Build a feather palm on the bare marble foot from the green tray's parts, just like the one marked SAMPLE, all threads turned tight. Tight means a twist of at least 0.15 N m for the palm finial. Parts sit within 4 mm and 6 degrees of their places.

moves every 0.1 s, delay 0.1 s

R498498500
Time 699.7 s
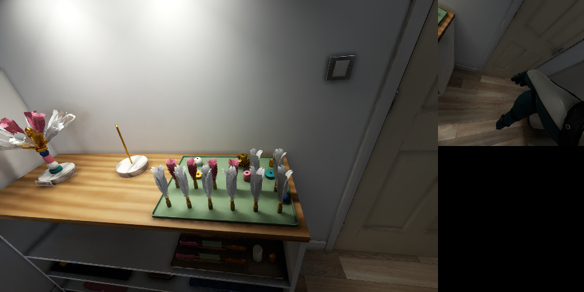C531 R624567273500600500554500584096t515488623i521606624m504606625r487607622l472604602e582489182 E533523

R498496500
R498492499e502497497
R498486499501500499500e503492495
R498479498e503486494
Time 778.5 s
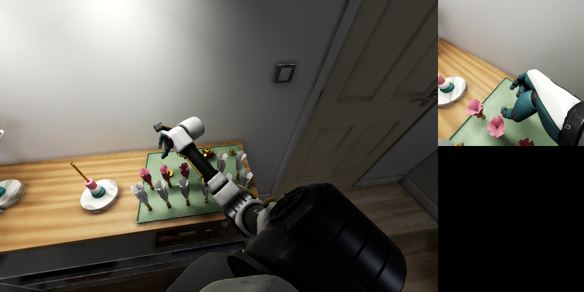C546 R445641379453585478460501591030t515515624i515578625m506543574r490540566l479539559e522625304 E454546

B475489466
B487494481
hold
hold
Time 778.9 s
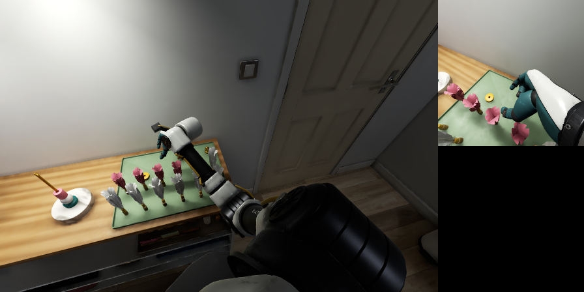C546 R443641380453585478460501591030t515515624i515578625m506543574r490540566l479539559e519625305 E454546

hold
hold
hold
hold
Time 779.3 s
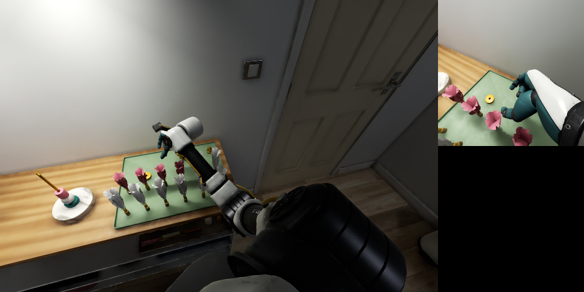C546 R444641379453585478460501592030t515515624i515578625m506543574r490540566l479539559e522625304 E454546

hold
hold
R500499500
R505499502
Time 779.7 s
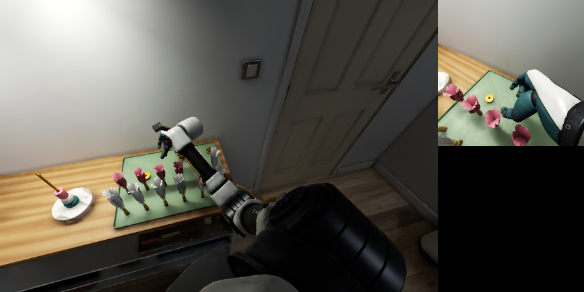C546 R444641380453585478460501591030t515515624i515578625m506543574r490540566l479539559e522625305 E454546

R513498506
R524498511501501500500
R533498516502501501500
R541499520502502501500
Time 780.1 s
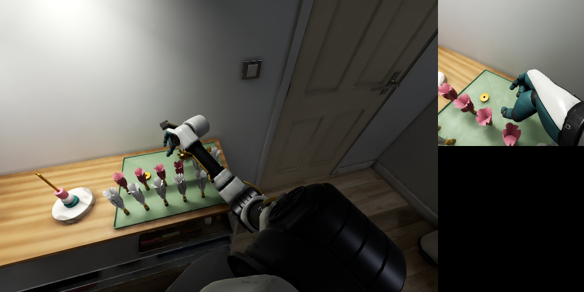C546 R455641386452586480461499592030t515515624i515578625m506543574r490540566l479539559e531623308 E454546

R546498523
R548499523501502501500
R549500521502502501500
R550502518
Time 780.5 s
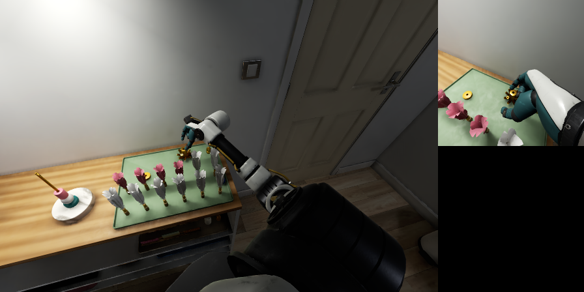C546 R473642394451585483463497593030t515515624i515578625m506543574r490540566l479539559e552616314 E454546

R551503515502502500500
R550505510
R549509504501502500500
R547514495
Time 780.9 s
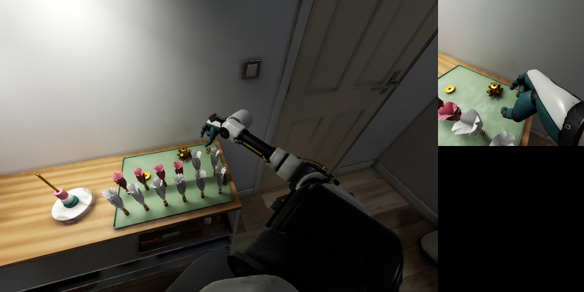C546 R494644399450586486465495594030t515515624i515578625m506543574r490540566l479539559e573603317 E454546

R542520485500501501500
R534524475
R527527468499500500500
R519529463498499500500
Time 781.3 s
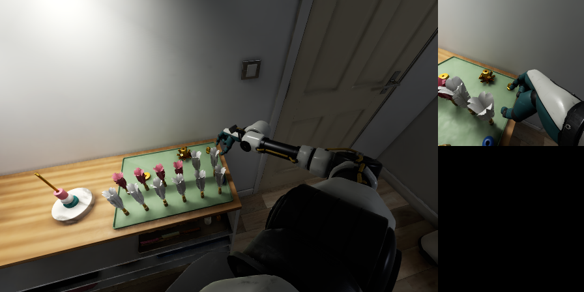C546 R509655391450585486466495594030t515515624i515578625m506543574r490540566l479539559e588590313 E454546

R511531460498499500500
R504528462498499499500
R499524465497499499500
R497517474
